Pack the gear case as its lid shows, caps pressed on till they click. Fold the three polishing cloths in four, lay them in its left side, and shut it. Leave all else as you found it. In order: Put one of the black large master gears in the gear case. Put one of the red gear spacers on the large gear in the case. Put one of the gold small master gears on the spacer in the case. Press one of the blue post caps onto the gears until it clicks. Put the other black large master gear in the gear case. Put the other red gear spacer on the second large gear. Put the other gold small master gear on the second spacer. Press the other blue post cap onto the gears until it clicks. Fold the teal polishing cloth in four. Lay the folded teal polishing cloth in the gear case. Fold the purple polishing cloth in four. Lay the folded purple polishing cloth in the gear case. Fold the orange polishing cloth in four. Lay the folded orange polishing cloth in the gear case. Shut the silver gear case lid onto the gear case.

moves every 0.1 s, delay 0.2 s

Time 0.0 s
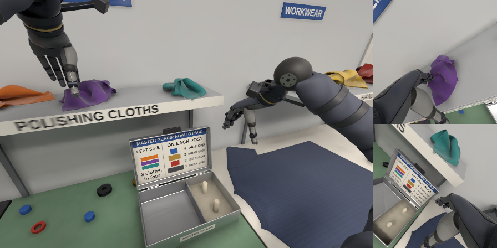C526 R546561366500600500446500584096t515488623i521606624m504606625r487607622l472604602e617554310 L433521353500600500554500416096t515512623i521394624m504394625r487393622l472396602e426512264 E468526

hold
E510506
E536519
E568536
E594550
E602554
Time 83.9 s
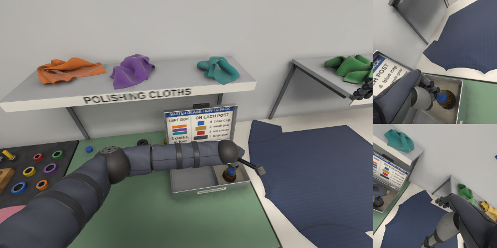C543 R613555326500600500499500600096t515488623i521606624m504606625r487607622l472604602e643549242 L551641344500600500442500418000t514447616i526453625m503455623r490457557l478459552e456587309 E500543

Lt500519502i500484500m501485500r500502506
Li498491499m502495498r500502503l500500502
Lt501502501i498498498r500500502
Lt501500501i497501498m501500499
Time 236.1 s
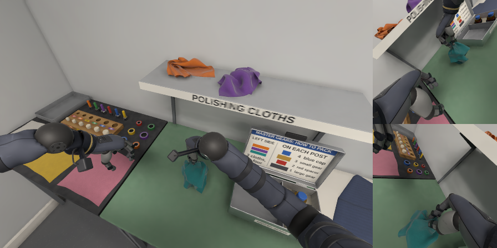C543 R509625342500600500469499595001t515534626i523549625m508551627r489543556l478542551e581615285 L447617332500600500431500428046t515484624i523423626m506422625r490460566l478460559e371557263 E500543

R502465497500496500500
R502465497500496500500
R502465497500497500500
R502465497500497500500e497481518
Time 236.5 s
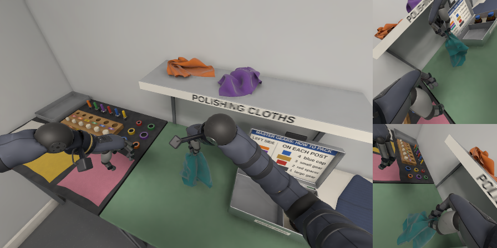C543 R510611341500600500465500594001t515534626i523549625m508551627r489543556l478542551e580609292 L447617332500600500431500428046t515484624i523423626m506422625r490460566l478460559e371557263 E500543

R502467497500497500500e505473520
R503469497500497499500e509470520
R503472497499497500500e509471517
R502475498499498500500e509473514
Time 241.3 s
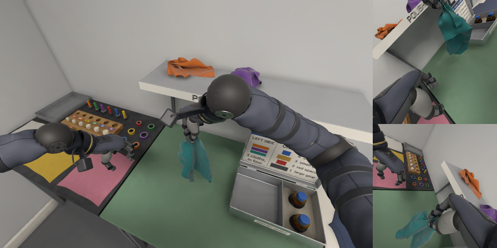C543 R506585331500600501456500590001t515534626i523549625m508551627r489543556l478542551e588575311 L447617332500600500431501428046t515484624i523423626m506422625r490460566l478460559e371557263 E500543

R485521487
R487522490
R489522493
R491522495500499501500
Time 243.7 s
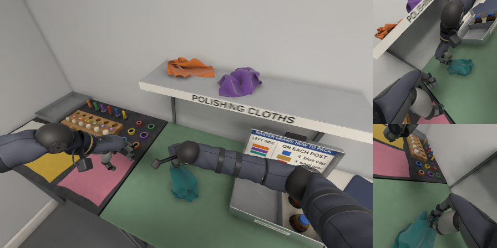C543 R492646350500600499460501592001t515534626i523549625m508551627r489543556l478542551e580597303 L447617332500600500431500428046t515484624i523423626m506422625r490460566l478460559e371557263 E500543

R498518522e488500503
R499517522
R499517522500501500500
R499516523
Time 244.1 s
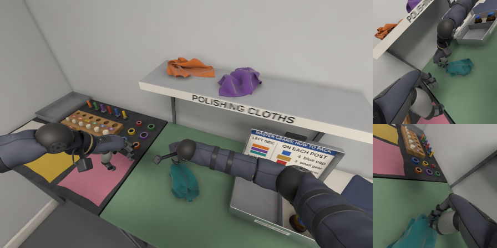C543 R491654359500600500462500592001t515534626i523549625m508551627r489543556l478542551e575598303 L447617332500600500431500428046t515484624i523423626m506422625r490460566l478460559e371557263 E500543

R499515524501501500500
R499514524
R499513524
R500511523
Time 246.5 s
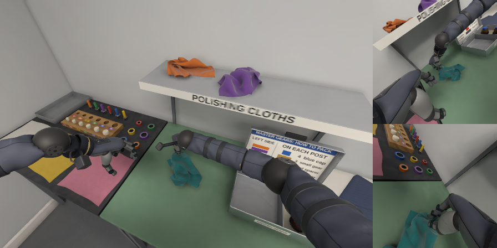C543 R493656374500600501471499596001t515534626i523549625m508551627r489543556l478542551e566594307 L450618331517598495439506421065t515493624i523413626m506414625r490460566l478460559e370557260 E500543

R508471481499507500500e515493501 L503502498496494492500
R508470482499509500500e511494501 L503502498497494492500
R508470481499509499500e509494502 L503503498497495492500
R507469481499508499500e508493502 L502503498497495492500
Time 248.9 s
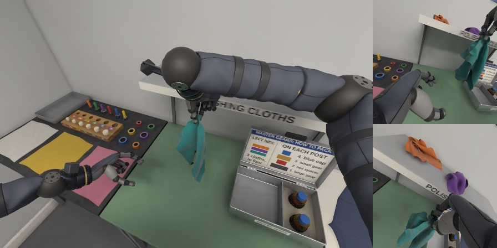C543 R512576346500600500551500586000t513535626i523549625m508551627r489543556l478542551e578542317 L460623326582557496490506401065t515493624i523413626m506414625r490460566l478460559e369567250 E500543

R501491499500503500500e499489498 L504503498497495493500
R501495500 L503502499497496494500
L502501498498497495500
L502501499498497496500
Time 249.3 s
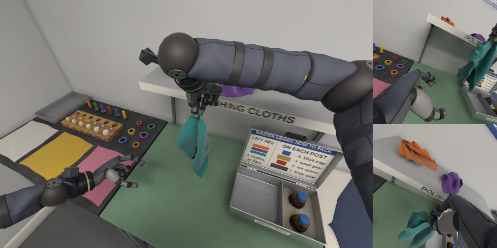C543 R512572346500600500556500583000t513535625i523549625m508551627r489543556l478542551e578535316 L461624325588547500498503400065t515493624i523413626m506414625r490460566l478460559e370574246 E500543

L502501499499498497500
R500499500 L501500499499499498500
hold
L500500500
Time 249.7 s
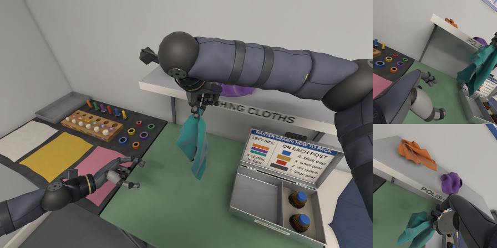C543 R512572346500600500556500583000t513535626i523549625m508551627r489543556l478542551e578534316 L462624325591542502502500400065t515493624i523413626m506414625r490460566l478460559e371577243 E500543

hold
hold
hold
hold
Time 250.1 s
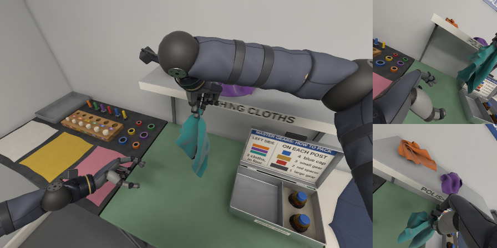C543 R512572346500600500556500583000t513535626i523549625m508551627r489543556l478542551e577534316 L462624325591542502502500400065t515493624i523413626m506414625r490460566l478460559e371578243 E500543

hold
L500500500
hold
hold
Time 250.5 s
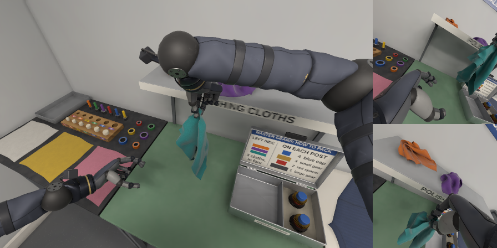C543 R512572346500600500556500583000t513535626i523549625m508551627r489543556l478542551e577534316 L462624325591542501502500400065t515493624i523413626m506414625r490460566l478460559e371578243 E500543

hold
hold
hold
hold
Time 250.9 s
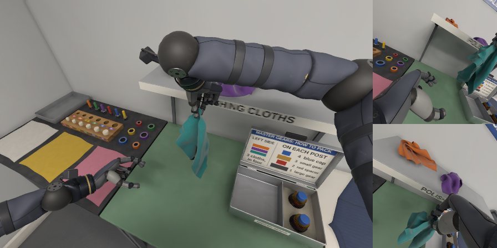C543 R512572346500600500556500583000t513535626i523549625m508551627r489543556l478542551e577534316 L462625325591542501502500400065t515493624i523413626m506414625r490460566l478460559e371578243 E500543

hold
hold
hold
hold
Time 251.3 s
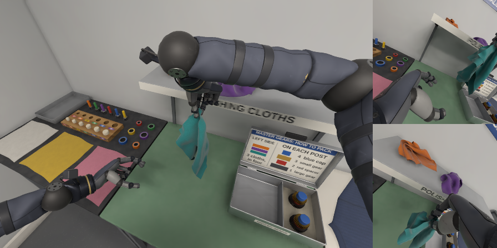C543 R512572346500600500556500583000t513535626i523549625m508551627r489543556l478542551e577534316 L462625325591542501502500400065t515493624i523413626m506414625r490460566l478460559e371578243 E500543

hold
hold
hold
hold
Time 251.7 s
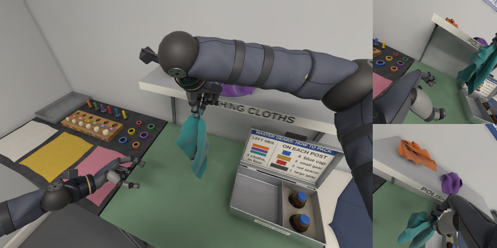C543 R512572346500600500556500583000t513535626i523549625m508551627r489543556l478542551e577534316 L462625325591542501502500400065t515493624i523413626m506414625r490460566l478460559e371578243 E500543

hold
hold
hold
hold
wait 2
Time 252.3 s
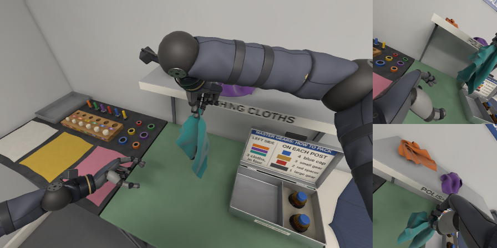C543 R512572346500600500556500583000t513535626i523549625m508551627r489543556l478542551e577534316 L462625325591542501502500400065t515493624i523413626m506414625r490460566l478460559e371578243 E500543

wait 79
L507499497501497499500t500498500i500502500m500502500
L514497494501494498500t500495500i500501500
L520496491501492498500t501490500i500503500m500504500r500500498l501500498e503507501
L523496491501491498500t500497500i500501500m500501500r499500500l501500500e503507505
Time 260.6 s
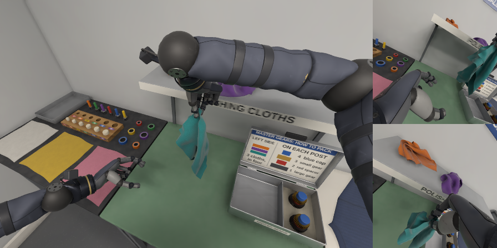C543 R512572346500600500556500583000t513535626i523549625m508551627r489543556l478542551e577534316 L462624325591542502502500400065t515493624i523413626m506414625r490460566l478460559e371579242 E500543

L525496492501490497500t500502500r500500501
L525497493501489497500
L525497493501489497500t500503500
L525498494501489497500
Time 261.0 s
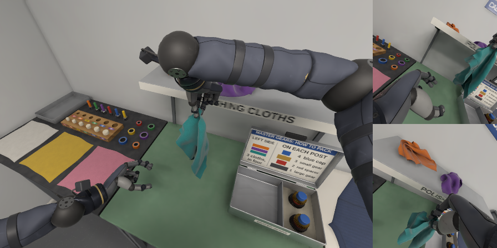C543 R512572346500600500556500583000t513535626i523549625m508551627r489543556l478542551e577534316 L471623322591539514515501401056t515487624i523415626m506416625r490460565l479460559e373583244 E500543

L525499495501489497500
L524499496501489497500
L524499498501490497500
L523500499501490497500
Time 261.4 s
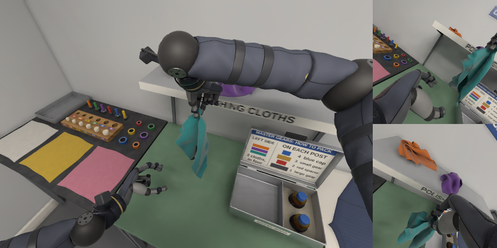C543 R512572346500600500556500583000t513535626i523549625m508551627r489543556l478542551e577534316 L484622320589534532533502406060t515490624i523415626m506416625r490460566l479460559e380596245 E500543

L523500499501489497500
L523500500501489497500e539537490
L523500501501490497500
L522500502501491497500
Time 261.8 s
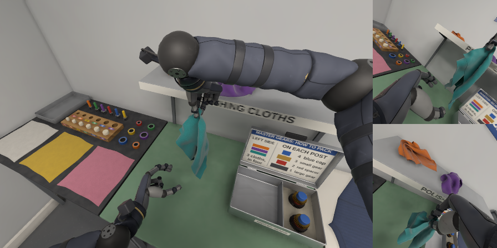C543 R512572346500600500556500583000t513535626i523549625m508551627r489543556l478542551e577534315 L494621320584529546548501412060t515490624i523415626m506416625r490460566l479460559e393611244 E500543

L522502506500494498500
L521505510
L520505513
L518506514
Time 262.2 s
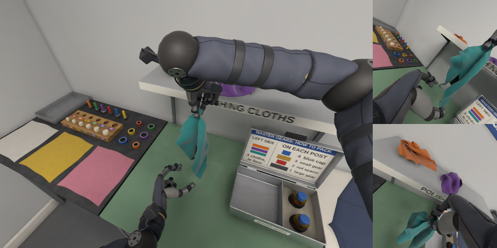C543 R512572346500600500556500583000t513535626i523549625m508551627r489543556l478542551e577534316 L503622322578526557559500419060t515490624i523415626m506416625r490460566l479460559e409624242 E500543

L515506513
L513505511
L511504509
L508504506
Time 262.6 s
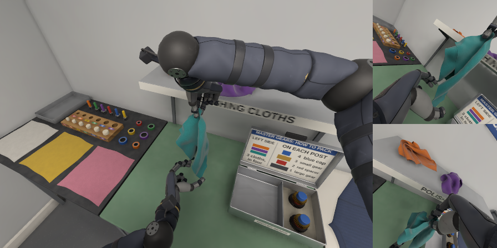C543 R512572346500600500556500583000t513535626i523549625m508551627r489543556l478542551e577534315 L511624327578526557559500419060t515490624i523415626m506416625r490460566l479460559e418627247 E500543

L504502503
hold
L499500500
hold
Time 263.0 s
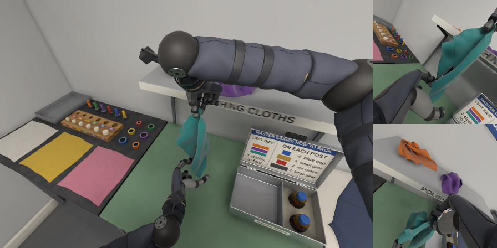C543 R512572346500600500556500583000t513535626i523549625m508551627r489543556l478542551e577534315 L515626330578526557559500419060t515490624i523415626m506416625r490460566l479460559e421628249 E500543

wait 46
Lt500498500i500501500m500501500
Lt500495500i500504500m500505500
Lt500495500
Lt500495500i500505500m500505500
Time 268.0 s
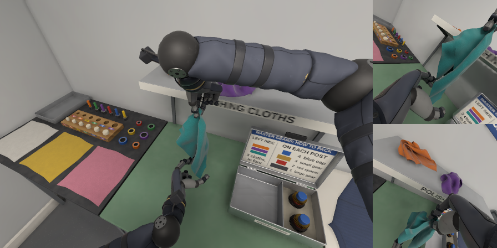C543 R512572346500600500556500583000t513535626i523549625m508551627r489543556l478542551e577534316 L515626330578526557559500419060t515490624i523415626m506416625r490460566l479460559e421628249 E500543

Lt500496500i500505500m500505500
Lt500496500i500505500m500505500
Lt500496500i500505500m500505500
Lt500496500i500505500m500505500
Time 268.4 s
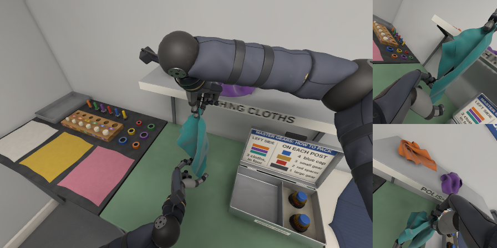C543 R512572346500600500556500583000t513535626i523549625m508551627r489543556l478542551e577534316 L515626330578526557559500419049t515485624i523420626m506422625r490460566l479460559e421628249 E500543

Lt500496500i500505500m500505500
Lt500496500i500505500m500505500
Lt500496500i500506500m500505500
Lt500496500i500506500m500505500
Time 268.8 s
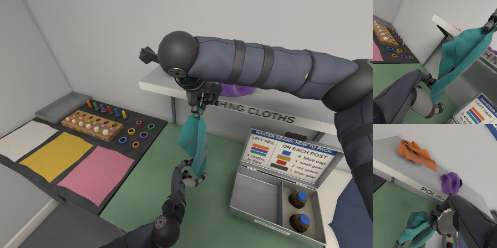C543 R512572346500600500556500583000t513535626i523549625m508551627r489543556l478542551e577534316 L515626330578526557559500419036t515480624i523428626m506429625r490460566l479460559e421628249 E500543

Lt500496500i500506500m500505500
Lt500495500i500506500m500505500
Lt500495500i500506500m500505500
Lt500495500i500506500m500505500
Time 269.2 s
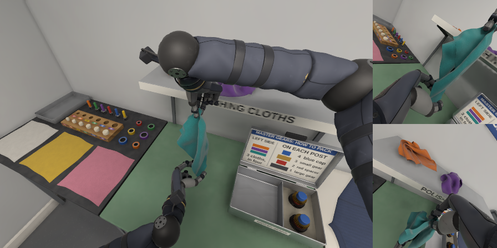C543 R512572346500600500556500583000t513535626i523549625m508551627r489543556l478542551e577534316 L515626330578526557559500419025t515475624i523435626m506435625r490460566l479460559e421628249 E500543

Lt500495500i500506500m500505500
Lt499495500i500506500m500505500
Lt499495500i500506500m500505500
Lt500495500i500507499m500505500
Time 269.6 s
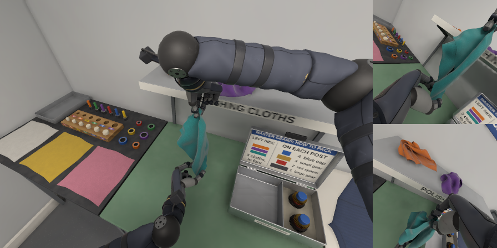C543 R512572346500600500556500583000t513535626i523549625m508551627r489543556l478542551e577534316 L515626330578526557559500419014t516470624i523441626m506441625r490460566l479460559e421628249 E500543

Lt500495500i500507499m500505500
Lt500495500i500506499m500505500
Lt500494500m500505500
Lt500492499m500506499
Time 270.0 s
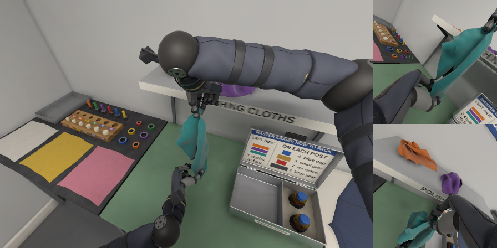C543 R512572346500600500556500583000t513535626i523549625m508551627r489543556l478542551e577534316 L515626330578526557559500419000t515463625i524450625m506447626r490460566l479460559e421628249 E500543

Lt501488496i498505498m500506497r500500499
Lt502477491i497510496m499511494r500500497l500500498
Lt504467485i495514493m498515490
Lt504466485m498515491r500500497l500500497
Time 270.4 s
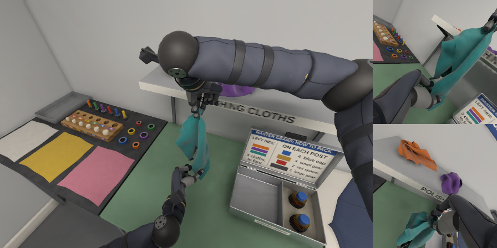C543 R512572346500600500556500583000t513535626i523549625m508551627r489543556l478542551e577534316 L515626330578526557559500419000t515464626i524452625m506449627r490460566l479460559e421628249 E500543

Lr500500497
Li495516493r500500497l501500498
Lr500500497l501499498
Lr500500497l500499498
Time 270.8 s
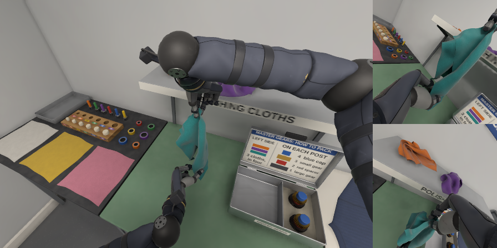C543 R512572346500600500556500583000t513535626i523549625m508551627r489543556l478542551e577534316 L515626330578526557559500419000t514462625i523451625m506450626r490460563l479460557e421628249 E500543

Ll500500498
Li494515493r500499497l500500498
Ll500499498
hold
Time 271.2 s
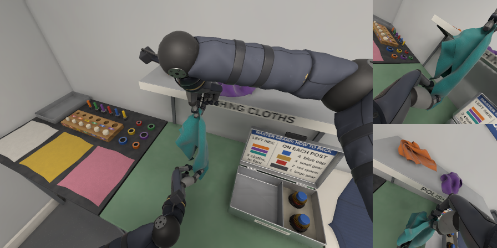C543 R512572346500600500556500583000t513535626i523549625m508551627r489543556l478542551e577534316 L515626330578526557559500419000t515462625i524452625m506450626r491460559l479460554e421628249 E500543

Lr499499499l500499499
Ll500499499
Lr499498499
hold
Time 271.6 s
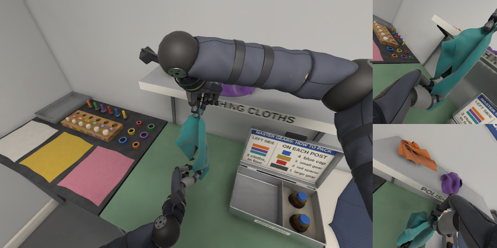C543 R512572346500600500556500583000t513535626i523549625m508551627r489543556l478542551e577534316 L515626330578526557559500419000t515462625i525452625m506451626r491459557l479459552e421628249 E500543

hold
hold
hold
hold
